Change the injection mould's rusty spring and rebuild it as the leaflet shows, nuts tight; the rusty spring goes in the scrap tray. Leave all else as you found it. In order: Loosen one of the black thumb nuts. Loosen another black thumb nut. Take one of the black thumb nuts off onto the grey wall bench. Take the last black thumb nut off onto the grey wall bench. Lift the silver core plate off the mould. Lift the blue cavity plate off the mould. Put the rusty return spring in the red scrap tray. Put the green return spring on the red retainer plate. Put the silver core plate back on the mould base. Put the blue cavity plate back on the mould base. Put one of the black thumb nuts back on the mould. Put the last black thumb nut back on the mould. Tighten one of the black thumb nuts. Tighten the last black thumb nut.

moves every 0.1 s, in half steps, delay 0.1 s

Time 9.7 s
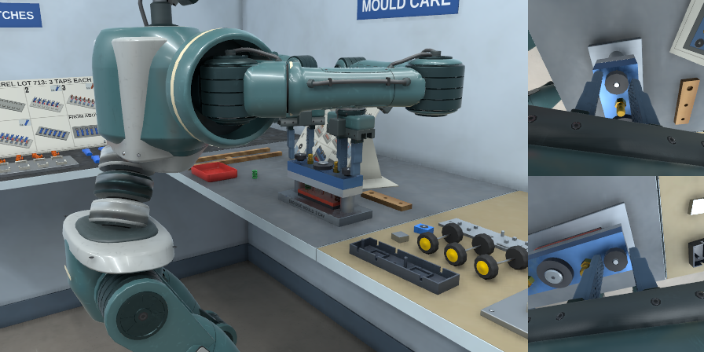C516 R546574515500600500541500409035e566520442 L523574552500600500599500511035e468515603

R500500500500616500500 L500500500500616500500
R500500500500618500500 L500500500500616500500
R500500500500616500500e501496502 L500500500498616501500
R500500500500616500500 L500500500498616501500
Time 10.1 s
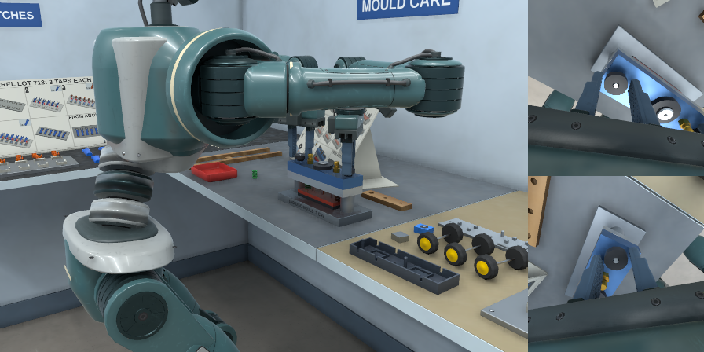C516 R546573516500600500461500408035e566521442 L523574552500600500575500434035e468516603

R500500500500616500500 L499500498498616501500
R500500500500618500500 L500500500499616498500
R500500500500618500500 L500500500499618498500
R500500500500616500500e500494500 L500500500498618501500e500498500
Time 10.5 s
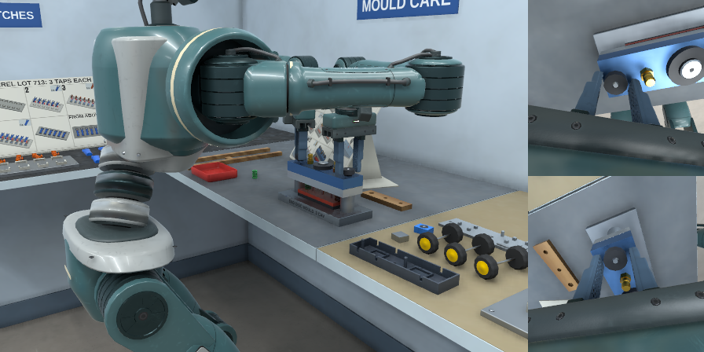C516 R546573515500600500405500468035e566521442 L523574552500600500502500400035e468517603

R500500500500616500500 L500500500498616501500
R502500499500616500500 L500498500498616501500
R500500500500616500500 L500500500500616500500
R500500500498616501500 L500500500500618500500
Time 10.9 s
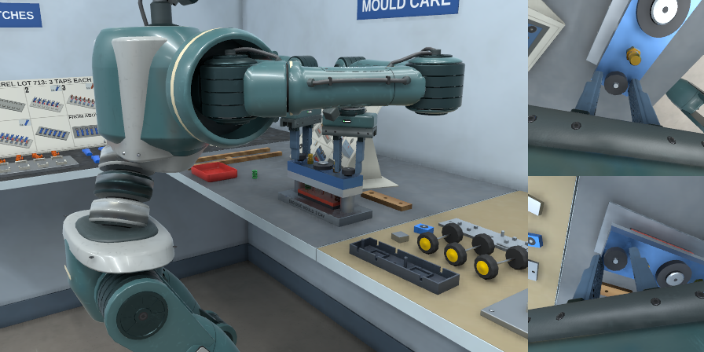C516 R546573515500600500412500548035e566520442 L523574552499600500427499432035e468517603

R500500500498618501500 L500500500498618501500
R500500500499618498500e500496500 L500500500498616501500
R500500500499616498500 L500500500498616501500
R500500500500616500500 L500500500498616501500
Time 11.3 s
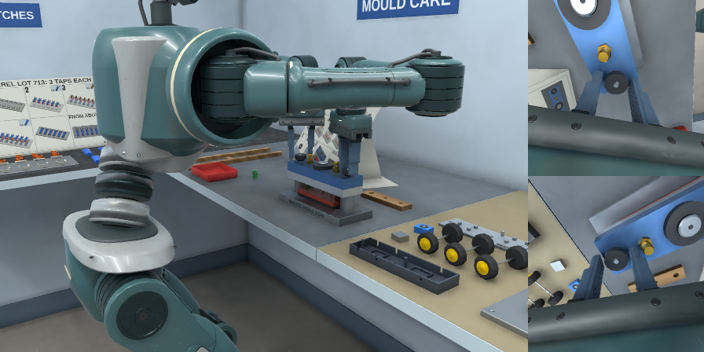C516 R546573515500600500478500598035e566520442 L523574552500600500400500509035e468518603

R500502500500612500500e500496500 L500500500498612501500e497498502
R500502500500590500500 L500500500499590498500
R500500500500562500465 L500500500500564500465
R502500499500534500500 L500500500500534500500
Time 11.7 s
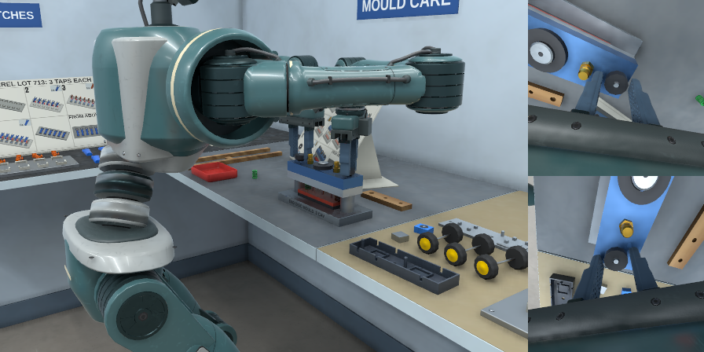C516 R546574515500600500551500586035e566519442 L523574552500600500434500575035e468518603

R502500499
hold
R502500499500492500500 L500500500500492500500
R500500500500454500500 L500500500500454500500
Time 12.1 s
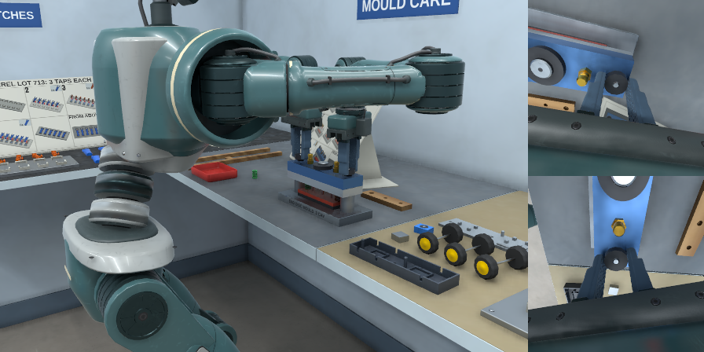C516 R546574515500600501563500577029e566519442 L523574552500600500446500584028e468518603

R500500500500410500500 L500500500500410500500
R500500500500388500500 L500500500500388500500
R500500500500384500500 L500500500500384500500e498494501
R500500500500384500500 L500500500502384499500
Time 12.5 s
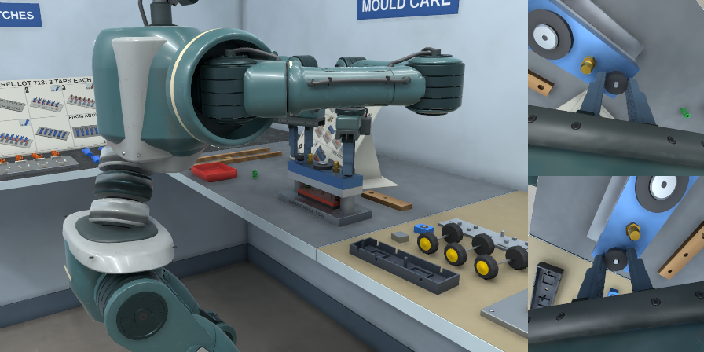C516 R546574515500600500516500599029e566520442 L523574552500600500411500546028e468518603

R500500500500382500500 L500500500503384500500
R500500500500382500500 L500500500503384500500
R500498500500384500500 L500500500502382499500e498496501
R500498500500384500500 L500500500502382499500
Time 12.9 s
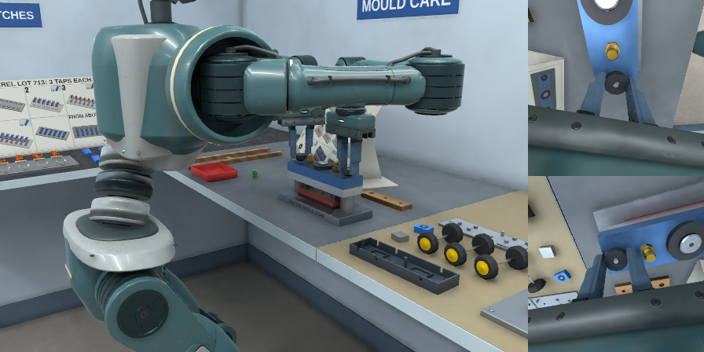C516 R546574515500600500438500578029e566520442 L523574552500600500406500465028e468517603

R500498500500384500500 L500500500502384499500
R500498500501382502500 L500500500502384499500e498496501
R500498500501382502500 L500500500502384499500
R500498500501384502500 L500500500503382500500
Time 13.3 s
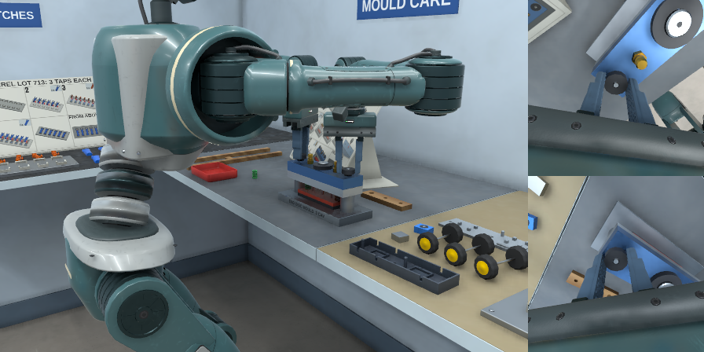C516 R546573515500600500400500506029e566520443 L523574552500600499463499407028e468517604

R500498500501384502500 L500500500503384500500e500494500
R500498500501384502500e501498502 L500500500503384500500
R498498501500382500500 L500500500503382500500
R498498501500382500500 L500500500503382500500
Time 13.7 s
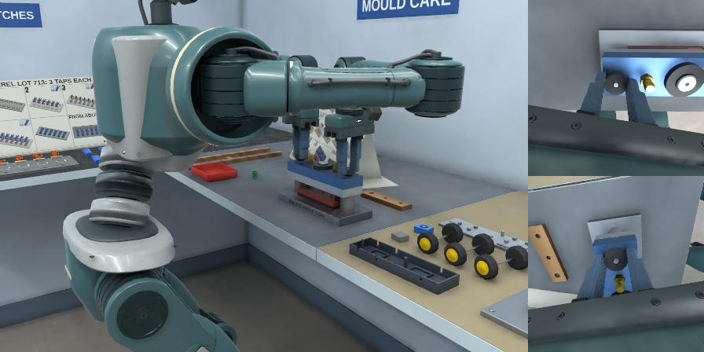C516 R546573515500600500428500430029e566521442 L523574552500600499544499410028e468516604

R498498501500384500500 L500500500503384500500e502492499
R500498500500384500500 L500502500503384500500
R500498500500388500500 L500502500503388500500
R500498500498410501500 L500502500501410502500
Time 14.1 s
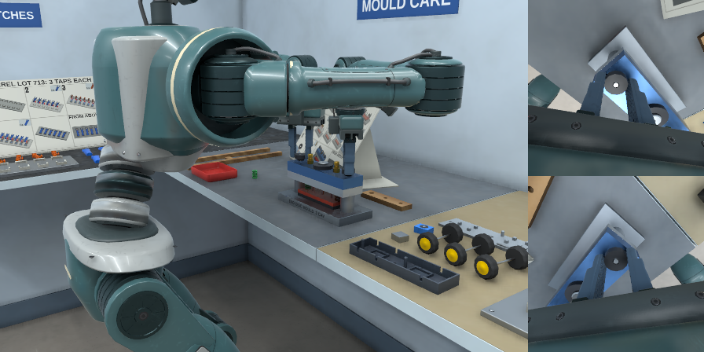C516 R546573515500600500504500400029e566520442 L523574552500600499596499473028e468515604

R498498501498436501515 L500502500501436502515
R498498501500466500506 L500502500501466502507
R500500500500488500500
L500500500500498500500
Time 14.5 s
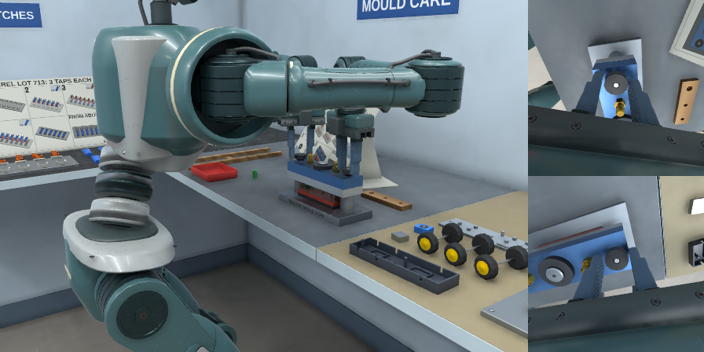C516 R546573516500600500550500414035e566521443 L523574552500600500598500521035e468515603

hold
hold
R499500498500546500500 L500500500500546500500
R499500498500592500500e500494500 L500500500498594501500e498498501
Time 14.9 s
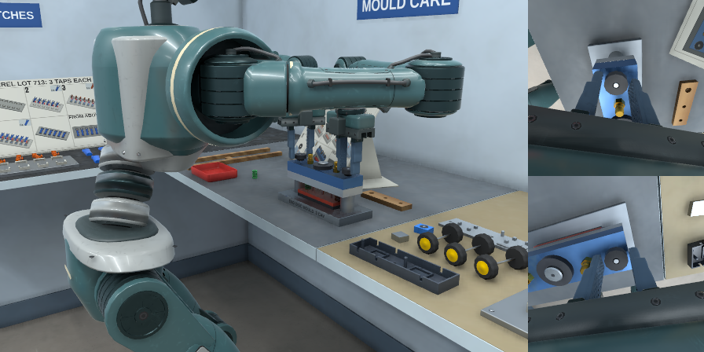C516 R546573516500600500549500413035e566521443 L523574552500600500598500520035e468515603

R500500500500616500500 L500500500498616501500
R500500500500618500500 L500498500500616500500
R500500500500616500500 L500498500500616500500
R500500500500616500500 L500500500498616501500
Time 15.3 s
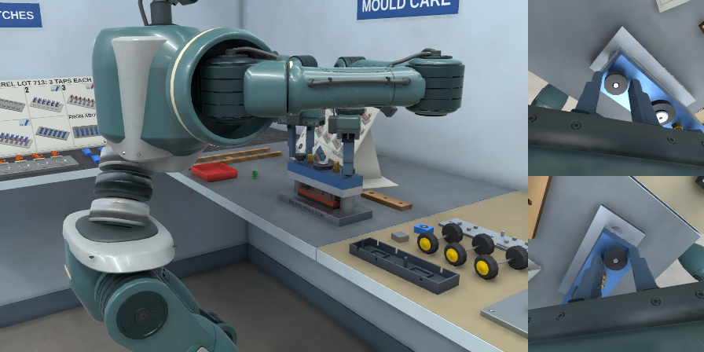C516 R546573515500600500470500405035e566520442 L523574552500600500582500442035e468515603

R500500500500616500500 L500500500498616501500
R500500500500616500500e501494502 L500500500498616501500
R500500500500616500500 L500500500500618500500
R500500500500618500500 L500500500499618498500
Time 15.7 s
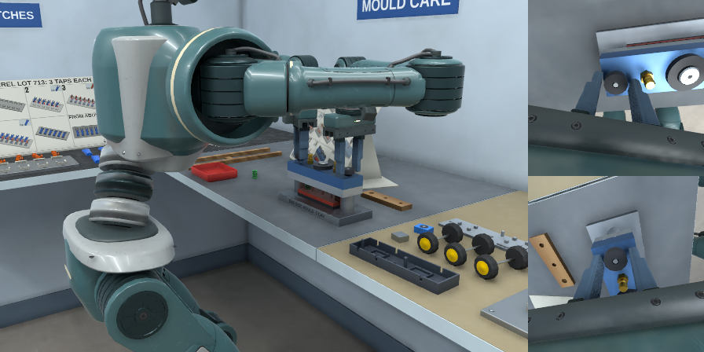C516 R546573515500600500409500458035e566520442 L523574552499600500512500401035e468516603

R500500500500618500500 L500500500497616500500e497500502
R500500500499616498500 L500500500498616501500
R500500500499616498500 L500500500498616501500
R500502500500616500500 L500502500498616501500
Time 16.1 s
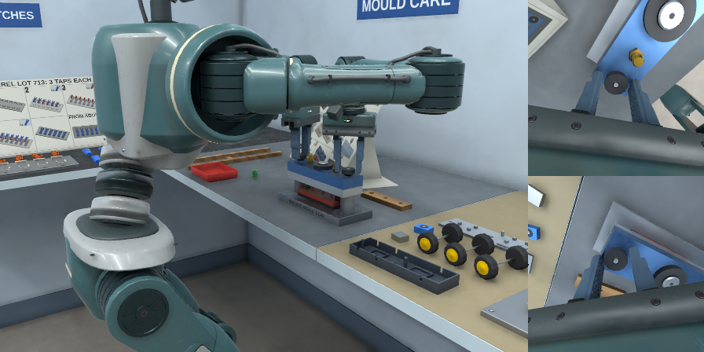C516 R546573515500600500408500539035e566520442 L523574552500600500434500425035e468516603

R500500500500616500500e502496499 L500500500500616500500
R500500500500616500500 L500500500500616500500
R500498500500616500500 L500498500498616501500
R500500500500616500500 L500500500498616501500
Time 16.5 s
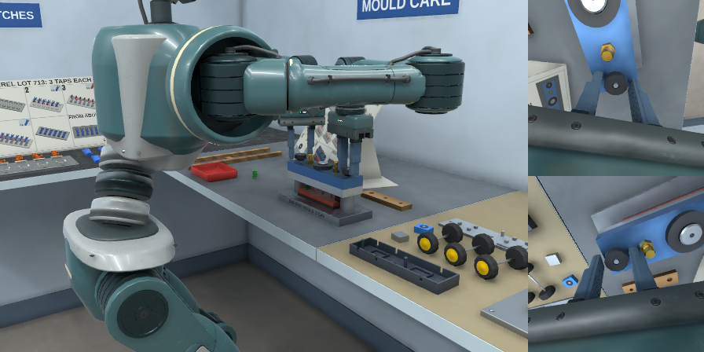C516 R546573515500600500467500594035e566519442 L523574552500600500400500498035e468518603

R500500500500616500500 L500500500497618500500e497496500
R500500500500612500500e500494497 L500500500497614500500
R500500500498590501500 L500498500500590500500
R500498500500564500465 L500498500500562500465
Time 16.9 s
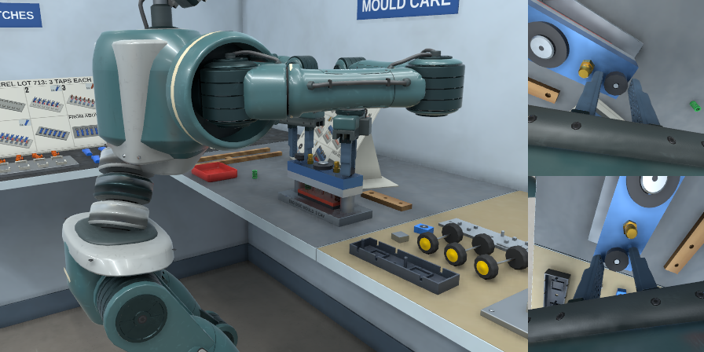C516 R546573515500600501545500589035e566520442 L523573552500600499430500571035e468517603

R499504498498534501500 L500504500500534500500
R502500499
hold
R500500497499492498500 L500500500500490500500
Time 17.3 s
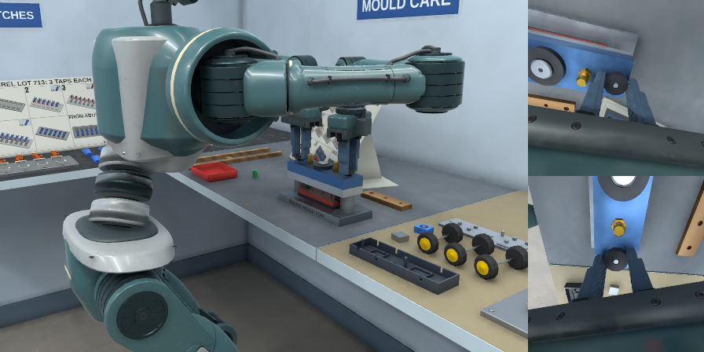C516 R546573516499600500563500577028e566519442 L523574552500600500446500584029e468517603

R500500497499454498500 L500500500500452500500
R500500497500410500500 L500500500500412500500
R500500497500386500500 L500498500502388499500
R500500497500382500500 L500498500503384500500
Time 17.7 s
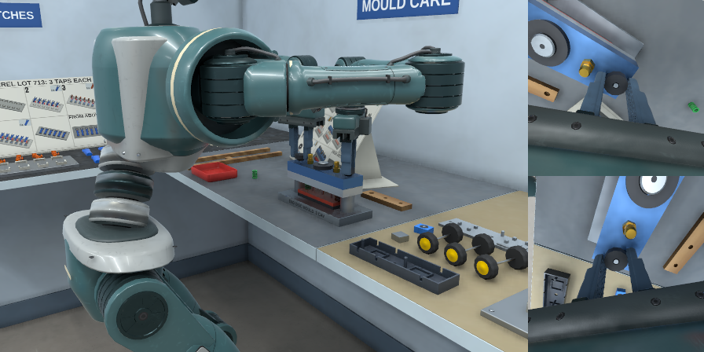C516 R546573515500600500528500596028e566519442 L523574552500600499417500555028e468517603

R500500500500380500500 L500498500503382500500
R500500500500380500500 L500498500500384500500
R500500500500382500500 L500498500500384500500
R500500500500382500500e500496500 L500500500502382499500
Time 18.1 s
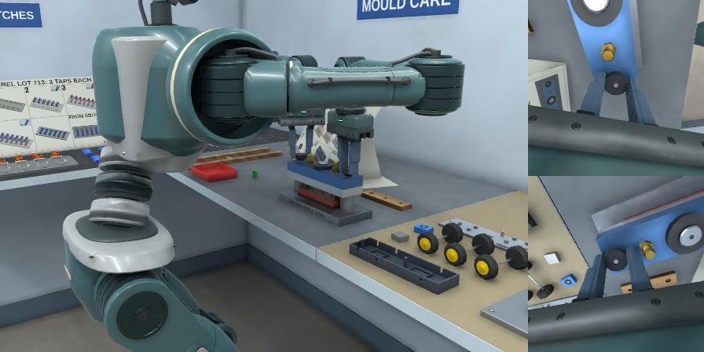C516 R546573515500600500446500584028e566520443 L523574552500600500403500475028e468517603

R500500500501384502500 L500500500503382500500
R500500500501384502500 L500500500503384500500
R500498500501384502500 L500500500502384499500e498494501
R500498500500382500500 L500500500502384499500
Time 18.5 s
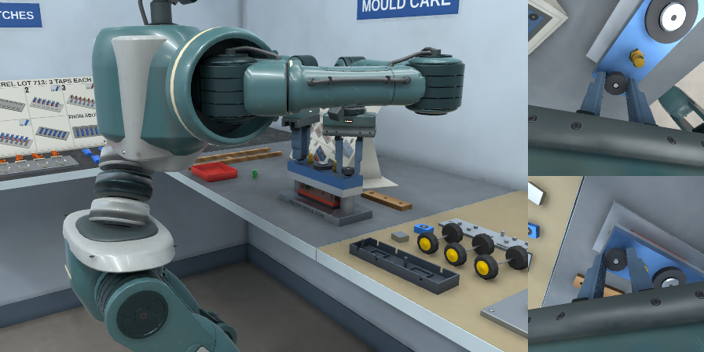C516 R546573515500600500401500517028e566520442 L523574552499600500454499411028e468517603

R498498501500382500500 L500500500502384499500
R498498501501384502500 L500500500503384500500
R498498501501384502500 L500500500503384500500e500492500
R498498501501384502500 L500500500503384500500
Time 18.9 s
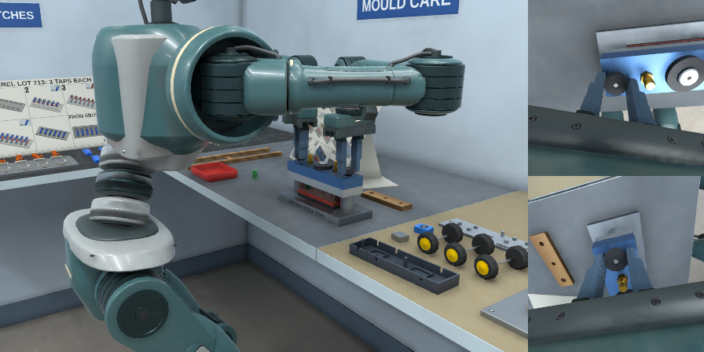C516 R546573515500600500421500438028e566520442 L523574552500600499535499406028e468517604

R498498501498384501500 L500500500503384500500
R497498500498382501500 L500500500503382500500
R497498500500382503500e500494500 L500500500503382500500e502492499
R497498500500388503500 L500500500501388502500
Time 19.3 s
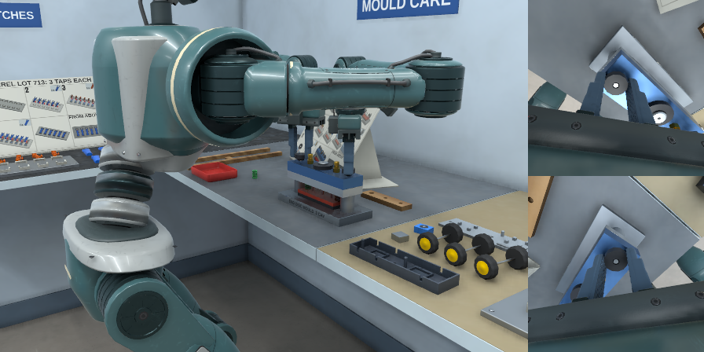C516 R546573515501600500494500400028e566521442 L523574552500600500593500463028e468516604

R497498500498410501500 L500500500501410502500
R497498500500436500514 L500500500501436502514
R497500500500466500507 L500500500500466500506
hold
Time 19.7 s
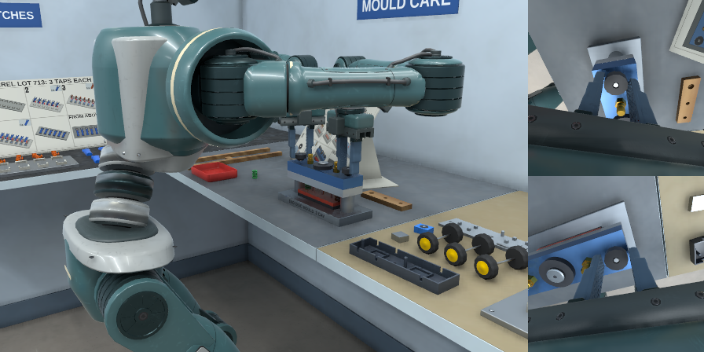C516 R546573515500600501550501413039e566520442 L523573552500600500598500520035e468515603

hold
hold
hold
R502498499498546501500 L500500500501546502500
R502498499498592501500 L500500500501594502500
